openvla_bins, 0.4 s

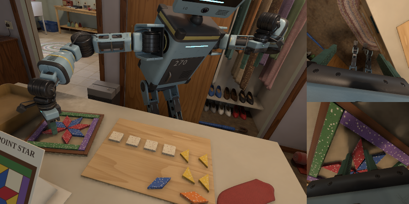R -449 121 765, -12 84 52, -69 -45 56, 33. L 495 -189 882, -11 84 52, -85 19 -49, 110. Base. Camera 1362, 11 -84 -53

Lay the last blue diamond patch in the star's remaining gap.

128 125 126 128 128 128 112 128 128 128 128 128 128 255 128 128 128
